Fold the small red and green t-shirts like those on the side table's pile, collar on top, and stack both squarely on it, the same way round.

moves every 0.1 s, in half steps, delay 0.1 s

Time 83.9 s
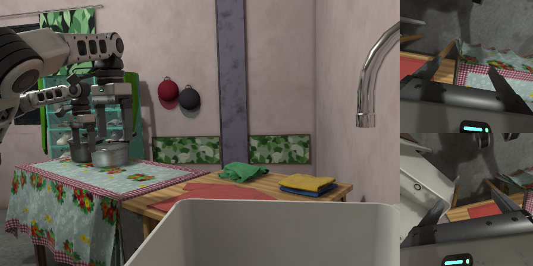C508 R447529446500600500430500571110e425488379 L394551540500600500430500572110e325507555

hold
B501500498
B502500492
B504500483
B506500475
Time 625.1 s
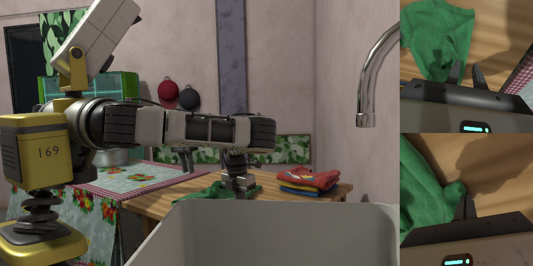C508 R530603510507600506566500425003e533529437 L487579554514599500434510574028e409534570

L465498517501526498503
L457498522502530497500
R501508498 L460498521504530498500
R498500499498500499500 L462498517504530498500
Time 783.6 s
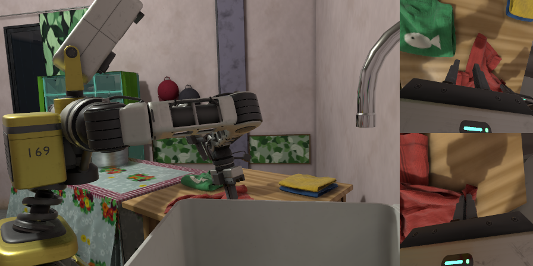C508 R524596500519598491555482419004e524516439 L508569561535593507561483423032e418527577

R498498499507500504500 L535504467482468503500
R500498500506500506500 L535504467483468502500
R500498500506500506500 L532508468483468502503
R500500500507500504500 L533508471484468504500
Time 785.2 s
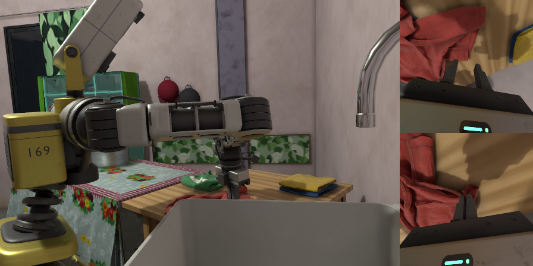C508 R524595499505599511556506418004e527518426 L533578538528595487595474519038e446532556

R500500500506500506500 L519518488482468503503
R500500500506500506500 L516516488483470502500
R500498500507500504500 L516518488483470502500
R500498500507500504500 L514518487483468502500
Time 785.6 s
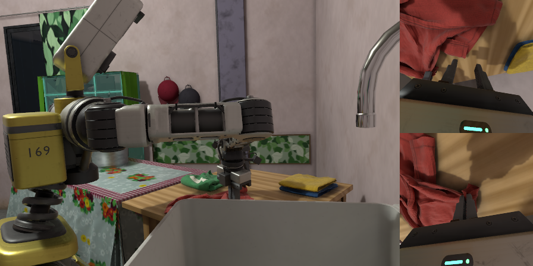C508 R524595499501599515556512418004e527519423 L537581535530594481588481544041e448535552

R500500500507500504500 L512518491484468504500
R498500499508500507500 L510518494484468504500
R498500499506500506500 L510520494485472503500
R500500500503500502500 L509522496490482501500
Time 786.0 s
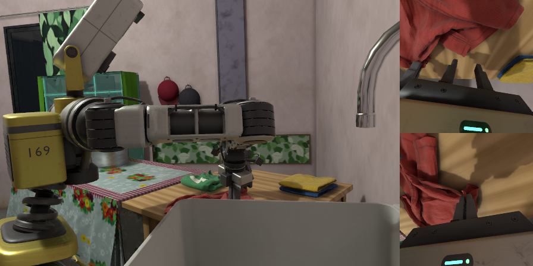C508 R524595499497598521555519419004e528520419 L539586533532592477575490565041e450538550

L509524496
L506528497
L508530498
L507532500
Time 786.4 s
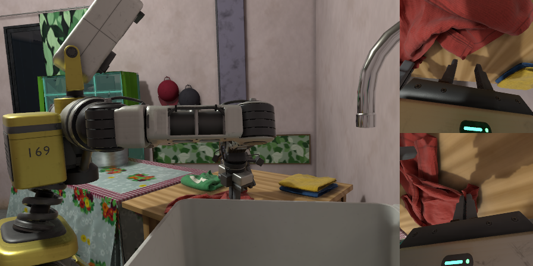C508 R524595499497598522555520419004e528521418 L541591532533591476572493569041e451540547

L505534499
L504534500
L504534500
L504520500
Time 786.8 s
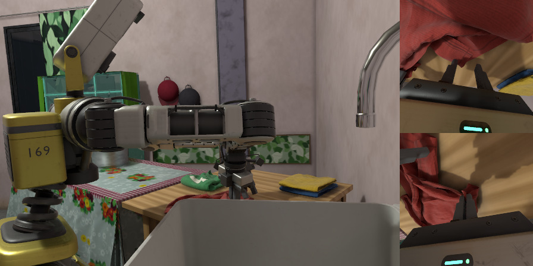C508 R524595499497598522555520419004e528521418 L542599532533591476572492569041e452542543

hold
hold
L500500500
hold
L499504502499500502500
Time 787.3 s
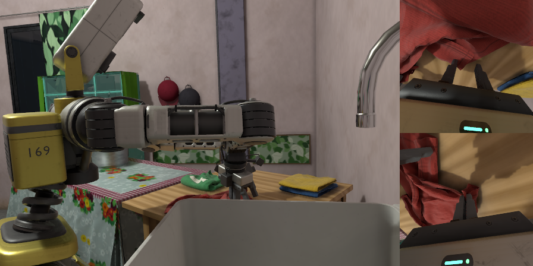C508 R524595499497598522555520419004e528520418 L543600532533591476572492569041e453543542

L499506502495500504500
L500506500494500506500
L501506498494500506500
hold
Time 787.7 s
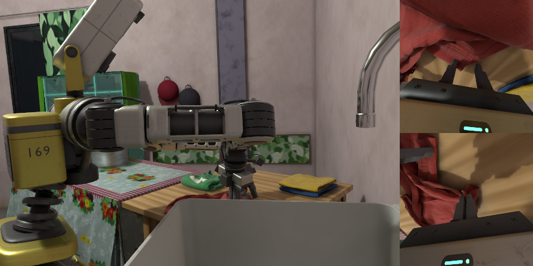C508 R524595499497598522555519419004e528520418 L543601532530591473572497569041e455542539

hold
L499504502
L500506500
L500506500
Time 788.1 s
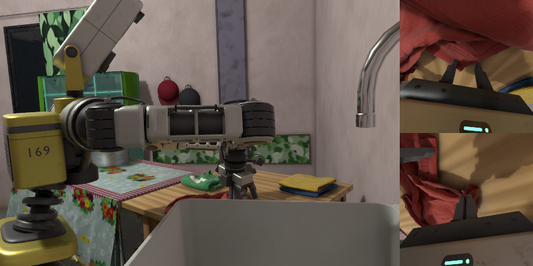C508 R524595499497598522555520419004e528520418 L543602532529591472572498569041e456540537

hold
L500506500
hold
L497508498
L495508497500500500495
L494508494
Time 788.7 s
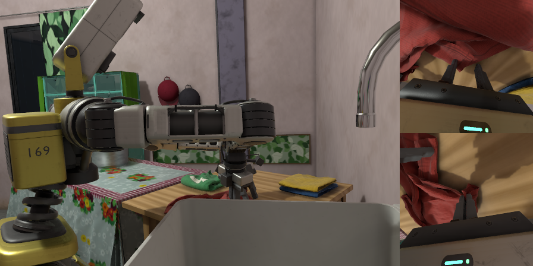C508 R524595499497598522555520419004e528521418 L543602532530591472572498569041e456541537

L494508494502500501494
L494508494
L493508496500500500494
L493510496
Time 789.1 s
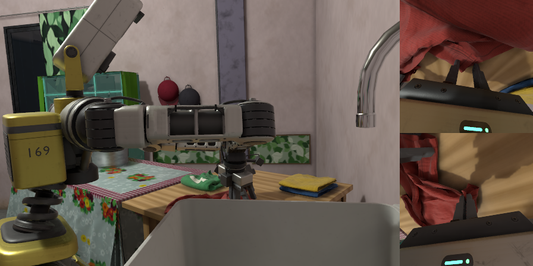C508 R524595499497598522555520419004e528521418 L542602531530591472572498569031e454542539

L495510497500500500495
L494510494
L494510494502500501495
L491510492
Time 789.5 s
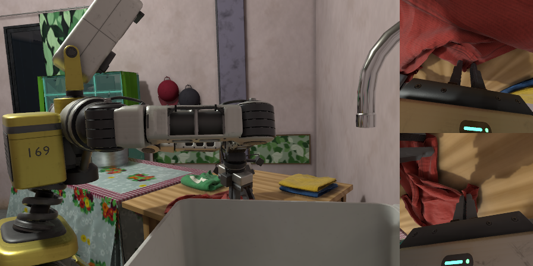C508 R524595499497598522555520419004e528520418 L541602530530591472572498569019e453544541

L491510492499500502493
L491510495499500502493
L496510500500500500495
hold
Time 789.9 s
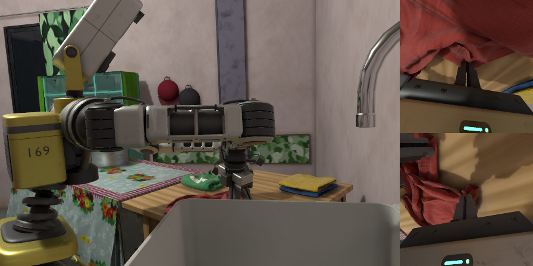C508 R524595499497598522555520419004e528521418 L540602529530591472572498570005e451545543

hold
hold
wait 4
R502498501 L498502499503500499500
R502494501 L501494498504500498500
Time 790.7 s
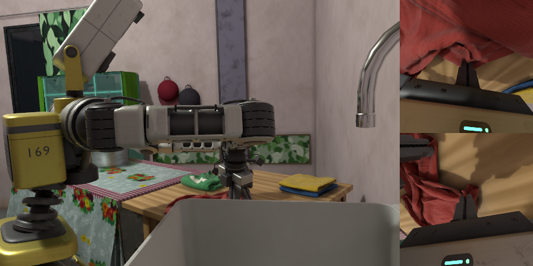C508 R524595499497598522555520419004e528520418 L539602529530591472572497569003e451545543

R500490500 L505490499505498496500
R498490499 L507486500505500496500
R500494500 L507486500505500496500
R500494500 L507490500504500493500
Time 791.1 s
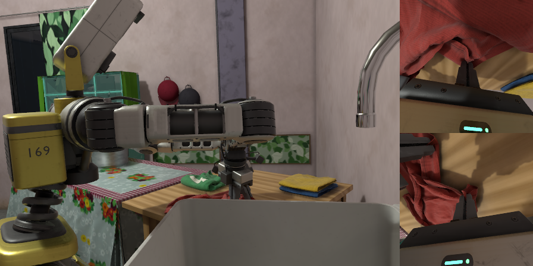C508 R524593499497598522555519419004e528520418 L540600529533591475572493569003e450545544

R500494500 L509494501504498493500
R499496502502500501500 L509496501504496493500
R499496502 L510496499504496493500
R500496500502500501500 L510498499503496495500
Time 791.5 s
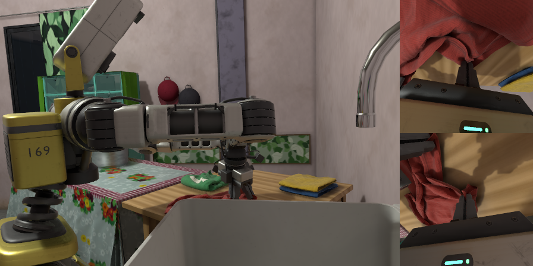C508 R524592499497597522555520419004e528519418 L542598529538590478570487570003e450545545

R499496502502500501500 L513500501504496493500
R499496502 L515500502504496493500
R498496503502500501500 L513498501504496493500
L515498502504496493500
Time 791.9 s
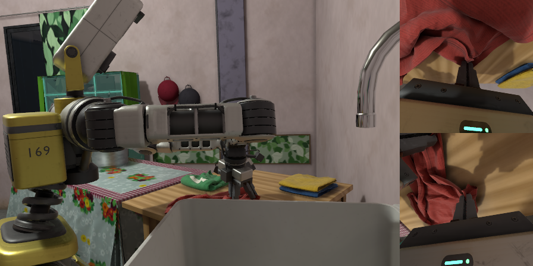C508 R523591500496597523555521419004e528519417 L545598529543589482567482572003e450546545

R497498501502500501500 L515498502506496494500
R496498502 L516500505506496494500
R496498502502500501500 L516498505504496493500
R497498505 L519498504504498493500
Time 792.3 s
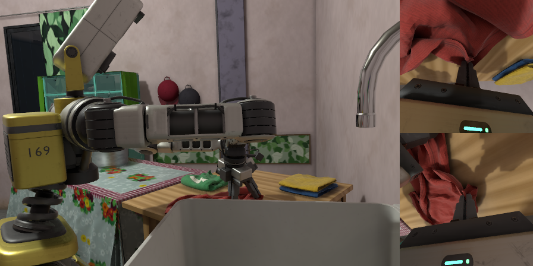C508 R523590500496597524555523420004e528519417 L548598529547587486564477573003e451545544

R496498502501500503500e502496501 L520500502504498493500
R496498502e501494503 L521500503504496493500
R495498504502500501500e501498503 L520500505504494493500
Re500496500 L519498504504496493500
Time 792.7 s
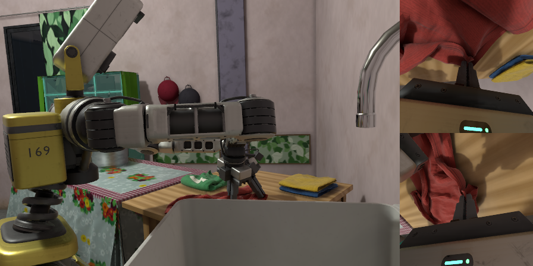C508 R522590501495597525555524420004e528518418 L553598530552585490561471574003e453545540

R498500503 L511500504
R499500502
hold
hold
hold
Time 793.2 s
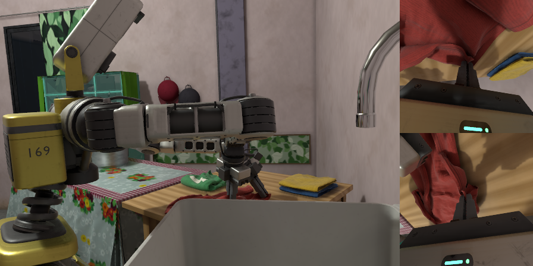C508 R522590502494597526555524420004e528518418 L555597531554584491560469574003e453545539

L500500500
R498498503502500501500 L499498502
R492494509503500502500 L497494505502500501500
R487490515503500502500 L495492509501502503500
R486492517505500503500 L494492510500502504500
R486494517505500503500 L493494512500502504500
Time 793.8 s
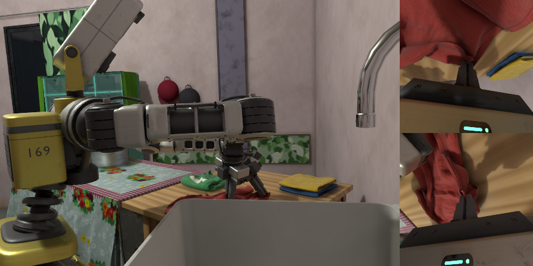C508 R520589503493596527554526420004e528518418 L554596531553584491561469574003e453544540

R486496517504500505500 L494496510
R486496517 L494496510501500503500
R486496517503500502500 L494498510501502505500
R486498517505500503500 L494498510
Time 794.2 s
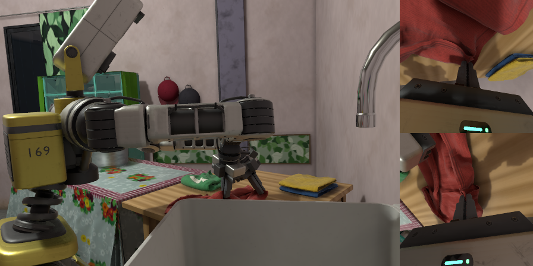C508 R517588507491595530554530421004e527519421 L552595534550586491562471573003e453543541

R486500517505500503500 L494498510501502503500
R487500518505500503500 L493500512501500503500
R487502518505500503500 L494500510501500505500
R487504515505500503500 L494502510501502505500
